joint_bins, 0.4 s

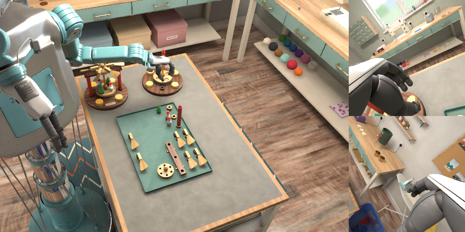R joints 112 29 -68 102 78 -109 73, 440 -115 614, 0 0 -100, 100 -8 0, 96, tips 15 -12 123, 21 106 124, 4 106 125. L joints -32 12 49 118 2 -61 55, 175 621 174, 21 15 -97, -15 -97 -18, 34, tips 15 -22 124, 24 -72 125, 6 -71 125. Torso joints 558. Base. Camera 966 -324 1208, -42 54 -73, 76 65 4

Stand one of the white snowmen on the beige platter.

128 128 128 128 128 128 128 255 128 128 128 128 128 128 128 128 128 174 144 70 106 86 60 121 90 128 128 128 128 128 128 128 128 128 128 128 128 128
